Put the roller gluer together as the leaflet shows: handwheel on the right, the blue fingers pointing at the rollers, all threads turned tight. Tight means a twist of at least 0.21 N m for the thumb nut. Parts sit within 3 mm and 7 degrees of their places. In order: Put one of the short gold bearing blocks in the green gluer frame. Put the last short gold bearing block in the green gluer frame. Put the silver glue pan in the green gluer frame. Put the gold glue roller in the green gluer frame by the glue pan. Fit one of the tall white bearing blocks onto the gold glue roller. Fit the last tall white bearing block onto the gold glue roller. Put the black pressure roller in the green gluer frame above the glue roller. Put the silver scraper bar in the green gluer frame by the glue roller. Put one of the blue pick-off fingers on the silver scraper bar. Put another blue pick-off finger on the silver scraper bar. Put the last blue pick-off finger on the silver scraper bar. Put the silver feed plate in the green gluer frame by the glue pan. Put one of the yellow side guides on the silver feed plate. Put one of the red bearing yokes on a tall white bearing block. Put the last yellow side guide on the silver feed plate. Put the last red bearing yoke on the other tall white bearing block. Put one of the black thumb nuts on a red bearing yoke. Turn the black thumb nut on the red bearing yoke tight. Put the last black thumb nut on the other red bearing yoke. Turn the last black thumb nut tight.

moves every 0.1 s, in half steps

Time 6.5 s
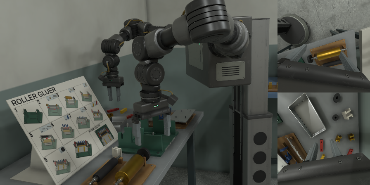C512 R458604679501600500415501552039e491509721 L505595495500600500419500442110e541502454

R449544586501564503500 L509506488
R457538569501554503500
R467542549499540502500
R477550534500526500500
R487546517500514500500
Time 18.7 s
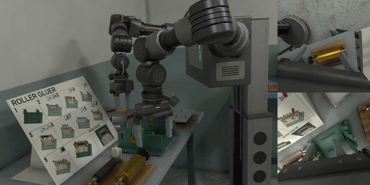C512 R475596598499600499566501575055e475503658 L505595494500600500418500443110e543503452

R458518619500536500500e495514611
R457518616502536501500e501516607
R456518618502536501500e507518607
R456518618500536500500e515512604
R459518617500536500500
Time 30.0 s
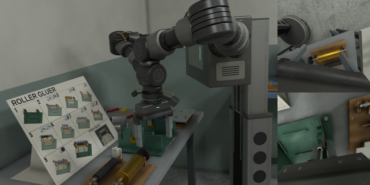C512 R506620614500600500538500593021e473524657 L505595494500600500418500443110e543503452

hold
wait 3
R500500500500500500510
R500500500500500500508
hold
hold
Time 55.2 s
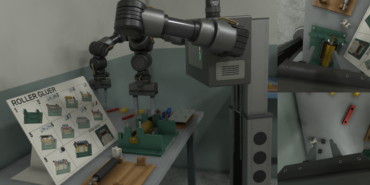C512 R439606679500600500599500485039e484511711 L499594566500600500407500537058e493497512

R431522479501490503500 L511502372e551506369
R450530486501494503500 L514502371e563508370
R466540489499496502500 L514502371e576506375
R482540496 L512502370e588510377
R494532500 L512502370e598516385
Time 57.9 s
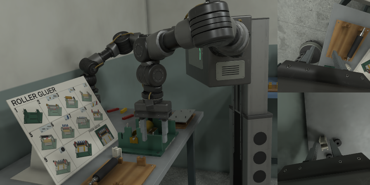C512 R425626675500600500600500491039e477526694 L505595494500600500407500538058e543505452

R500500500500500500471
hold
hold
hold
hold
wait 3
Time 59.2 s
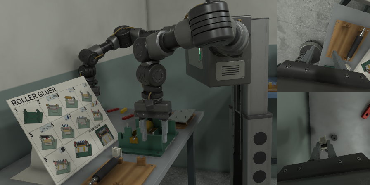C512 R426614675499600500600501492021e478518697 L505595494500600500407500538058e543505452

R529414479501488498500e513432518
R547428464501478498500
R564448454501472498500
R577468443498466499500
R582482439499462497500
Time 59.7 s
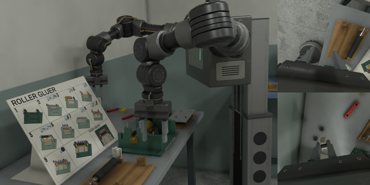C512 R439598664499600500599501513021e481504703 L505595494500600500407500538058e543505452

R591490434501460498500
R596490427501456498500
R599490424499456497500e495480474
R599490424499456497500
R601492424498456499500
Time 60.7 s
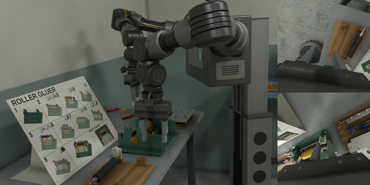C512 R492592624500600500557500582021e477495679 L505595494500600500407500538058e543505452

R576494445501466498500
R562500455498474499500
R547516466498480499500
R532530476500486500500 L499498502
R518534487501492498500
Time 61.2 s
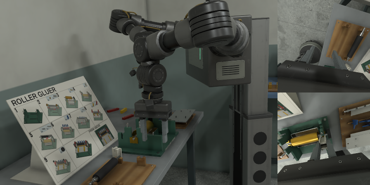C512 R505596614500600500539500592021e476497660 L505595494500600500407500538058e543505452

R506530496
R502516501
hold
R500500500
R500500500
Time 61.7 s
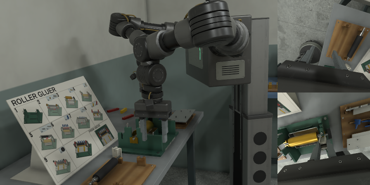C512 R506599614501600500539500592021e475501658 L505595494500600500407500538058e543505452

hold
hold
hold
hold
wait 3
R500502500499498502500
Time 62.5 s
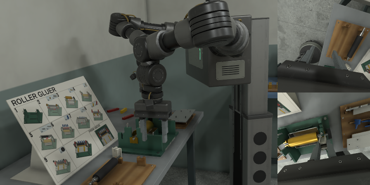C512 R506599614501600500539500592021e475501658 L505595494500600500407500538058e543505452

R499504502
R499506502
R500510500499500502500
R500512500
R500510500
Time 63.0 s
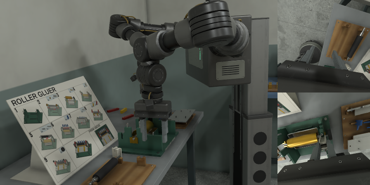C512 R506601614499600499538501593021e475503657 L505595494500600500407500538058e543505452

R500510500
R500512500
R500512500
R500510500
R500510500
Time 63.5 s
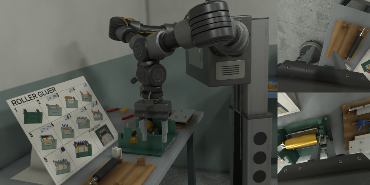C512 R506604614499600499538501593021e474506657 L505595494500600500407500538058e543505452

R500512500
R500512500
R499510502
R501510503
R502512501
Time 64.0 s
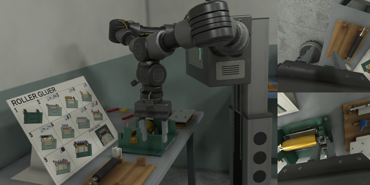C512 R506607614499600499538501593021e474509657 L505595494500600500407500538058e543505452

R500512500
R500512500
R500510500e503504493
R500510500
R500510500
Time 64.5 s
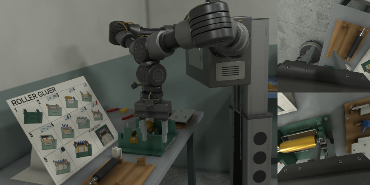C512 R506611614499600499538501593021e474511656 L505595494500600500407500538058e543506452

hold
R501502503
R500500500
R500500500
hold
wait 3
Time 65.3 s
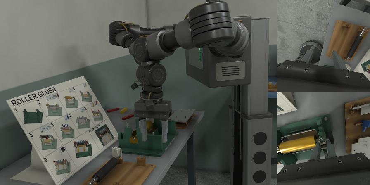C512 R506611614499600499538501593021e474512656 L505595494500600500407500538058e543505452

R499500502500500500510
R499500502500500500509
hold
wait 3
R500496500 L500496500
R500486500e501486498 L500486500e500486500
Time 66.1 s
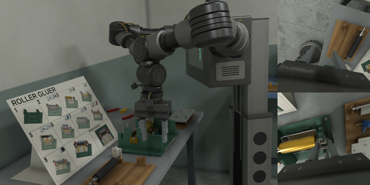C512 R505611614499600499538501593030e474512656 L505595494500600500407500538058e543505452

R502472501e501472498 L500472500e500470500
R502458501e501460498 L502458501e500460500
R502448501e500450500 L502446501e503454499
R500444500e500446500 L499444502e502450501
R500456500e500456500 L499456502e500456500
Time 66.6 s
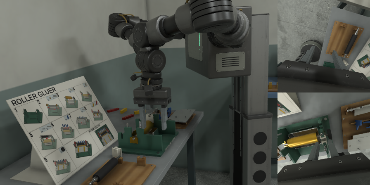C512 R506599614499600499538501593030e474501656 L505583494499600500407500538058e543495452

R500458500e500458500 L500460500e500458500
R500460500e500460500 L500460500e500460500
R500462500e500462500 L500460500e500462500
R500464500e501464498 L502462501e500462500
R500466500e499466497 L502466501e498462499
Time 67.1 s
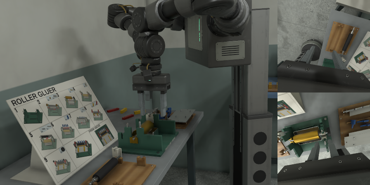C512 R506588614499600499538501593030e474490656 L505572494500600500407500538058e543484452

R500476500e499474497 L500476500e496468500
R500488500e498486499
Re500498500
R499500502
hold
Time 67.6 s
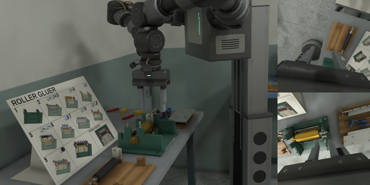C512 R506585614499600499538501593030e474487656 L505570494500600500407500538058e543480452

hold
hold
B500500496
B500500491
B500500484
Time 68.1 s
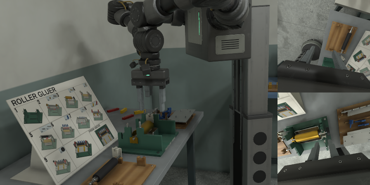C512 R506585615499600499539501592030e474486657 L504570495499600500408500539058e541480453

B500500478
L499498504 B500500472
B500500466
B500500461
B500500456
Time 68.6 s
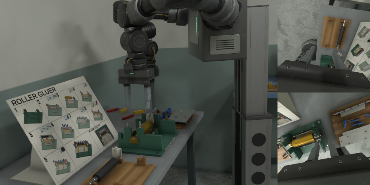C512 R507585625499600500549501587030e481486670 L492569506499600500413500549058e524480459

R501500503 B500500450
B500500445
L499498504 B500500441
B500500437
B500500433
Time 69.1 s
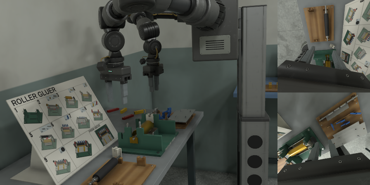C512 R514585642499600500567501575030e498486693 L473569530499600500425500566058e495480477

B500500429
B500500427
B500500424
B500500420
B500500418
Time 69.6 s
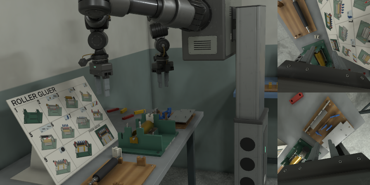C512 R528585663499600500585501553030e527486716 L457569566500600500447500585058e463480510

B500500417
B500500417
B500500415
B500500416
B500500415
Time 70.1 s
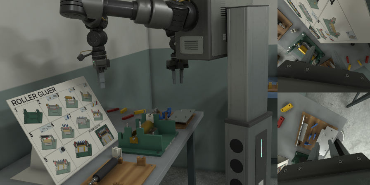C512 R547585678499600500596501526030e565486730 L452569606500600500473500596058e440480555

L502500501 B500500415
B500500417
B500500419
B500500421
B500500424
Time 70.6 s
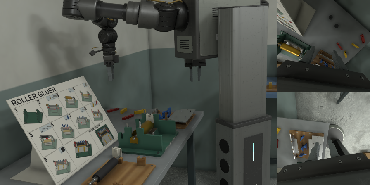C512 R573585689499600501600501495030e606486732 L460569650500600500505500600058e432480605

B500500427
B500500430
B500500434
B500500439
L499498497 B500500442
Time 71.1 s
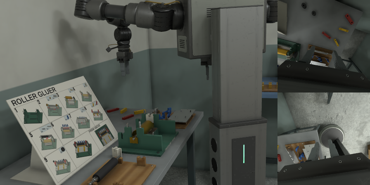C512 R598585690499600501594501466030e639486724 L479569686500600500533500594058e438480646

B500500448
B500500453
B500500458
B500500463
L498500499 B500500469
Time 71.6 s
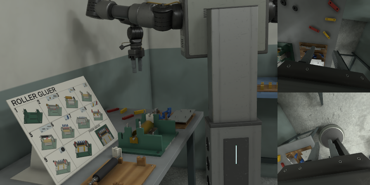C512 R613585688499600501587501451030e659486714 L495569704500600500549500587058e448480672

B500500475
R498498499 L499500497 B500500481
B500500487
R498500499 B500500493
L498500499 B497500498
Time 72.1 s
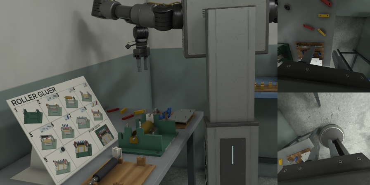C512 R618585686499600501583501445030e666486709 L501569710500600500555500584058e452480681

B488500501
B476500501
B464500501
B453500501
B444500501
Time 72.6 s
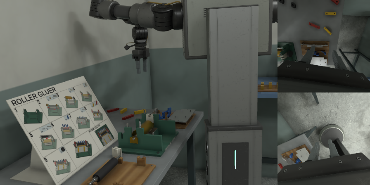C512 R617585672500600501584501445030e664486695 L499570695500600500555500584058e451480666

B439500501
B437500501
B438500501
B441500501
B447500500
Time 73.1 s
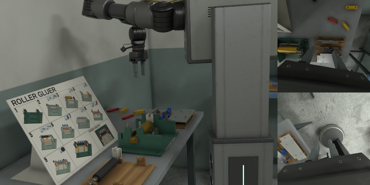C512 R614585638500600501584501445030e661486661 L496569661500600501554500584058e448480632

B456500500
B466500500
B479500501
B491500501
R501502509498500499500 B499500504
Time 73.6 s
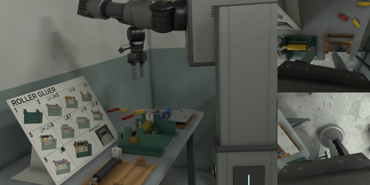C512 R612585621500600502584501446030e659486646 L495569644500600501554499584058e446480616

B501500510
R499500502 B500500518
B500500527
L496498492 B500500534
B500500540
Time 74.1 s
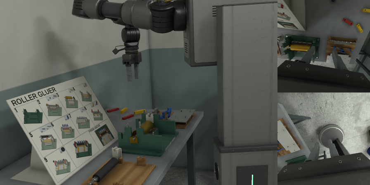C512 R606585624500600501588501452030e651486651 L487569637500600501548500588058e441480605

B500500547
R499502502 L499500502 B500500554
B500500559
L500500496 B500500564
R499498497 L500500496 B500500568
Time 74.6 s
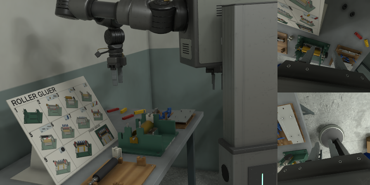C512 R587585626500600501596501472030e626486662 L468569615500600500528500596058e430480573

B500500573
B500500577
R500500500 B500500580
B500500582
B500500582
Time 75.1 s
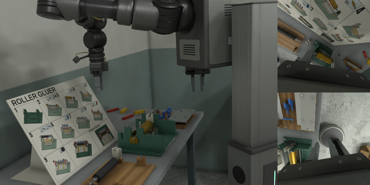C512 R562585623500600500600500501030e588486669 L452569577500600500499500600058e427480526

B500500582
B500500583
B500500583
L501500498 B500500581
B500500576
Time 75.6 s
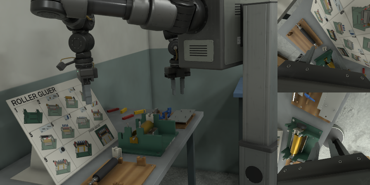C512 R537585611499600500595500532030e548486663 L447570533500600500468500595058e439480477

B500500574
B500500572
L501498503 B500500567
B500500560
B500500556
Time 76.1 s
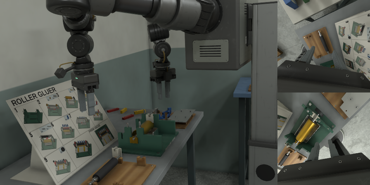C512 R520585596499600500583500555030e518486649 L453570497499600500445500583058e461480441

R501500503 B500500551
B500500543
L501498503 B500500537
B500500530
B500500522
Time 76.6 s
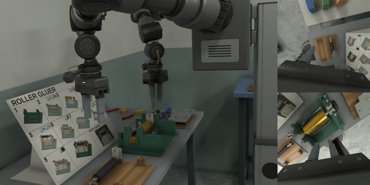C512 R512585585499600500573500568030e501486637 L462569477499600500432500573058e478480423

R501500503 L499500502 B500500514
L499500504 B500500507
hold
hold
hold
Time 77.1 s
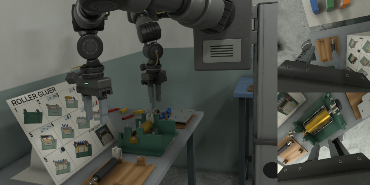C512 R511585583499600500572500570030e498486635 L463569474499600500430500571058e481480420

hold
R504502518 L501508515500510500481
R506504541 L503516533500520500500
R508508569 L504526557500532500500
R511512592 L503534578500542500500
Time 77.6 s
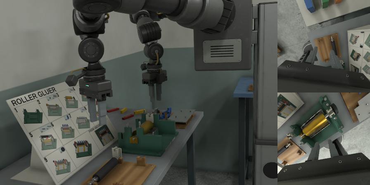C512 R512586591499600500572500570030e501487643 L464573480499600500441500580039e476480426

R515514610 L505544596500554500500
R519516622e575508626 L506550605500560500500e434520610
R519516627e590506625 L507552607500562500500e440524614
R518516624e603508619 L507552607502564501500e451532620
R516514623e611510608 L507554607502564501500
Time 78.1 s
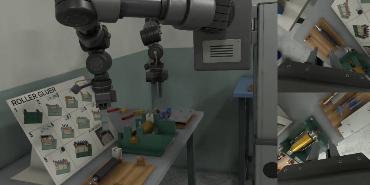C512 R517590623499600500572501570030e523490675 L465586508500600500492500600039e460487455

R518514624e618508595 L507552607502564501500
R518514624e626518585 L506554609500564500500
R517514620e624524569 L506552605500562500500
R516514606501500498500 L507550603502560501500
R512510588 L507548596502558501500
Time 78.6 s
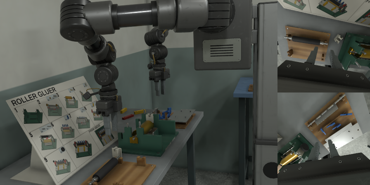C512 R521594653500600500572501570030e555494696 L467599534500600500544500590039e455497487

R508506559 L504542581502550501500
R503504537 L502540565502540501500
R500502517 L500544545502528501500
R500500504 L500548530499518502500
L499544515499510502500
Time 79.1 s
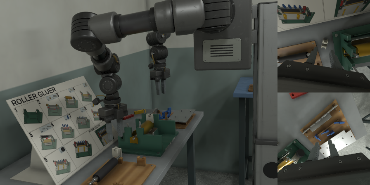C512 R523595665500600500572500570030e563495698 L468613553500600500575500566039e458507505

L500532504
L500516500
hold
hold
hold
hold
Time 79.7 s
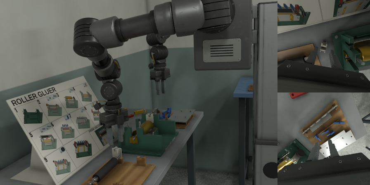C512 R523595665500600500572500570030e563495698 L468617553500600500576500565039e459510506

hold
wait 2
L501510498
L501524498500498500500
L501534498
L501536498
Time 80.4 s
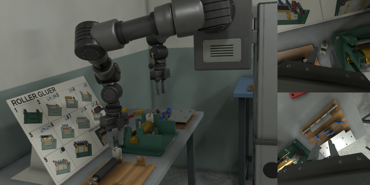C512 R523595665500600500572500570030e563495698 L468622553500600500575500566039e459513506

L501530498
L501520498
L500508500
hold
L500500500
L500500500500500500471
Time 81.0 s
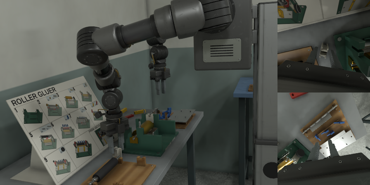C512 R523595665500600500572500570030e563495698 L468626553500600500575500566039e460517507

hold
hold
hold
hold
hold
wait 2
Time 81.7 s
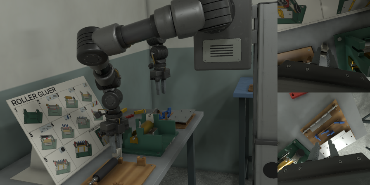C512 R523595665500600500572500570030e563495698 L468626553500600500575500566021e460517507

L500482500e496482500
L500460500e491464495
L500436500e489450489
L502418501e489438489
L503412499e491434490
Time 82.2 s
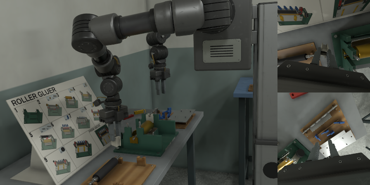C512 R523595665500600500572500570030e563495698 L468611553499600500575500566021e458507505

L506416502501496498500e493438491
L513422511500490500500e497444501
L523430519498484499500e501450513
L538442531498474499500
L549462540500464500500
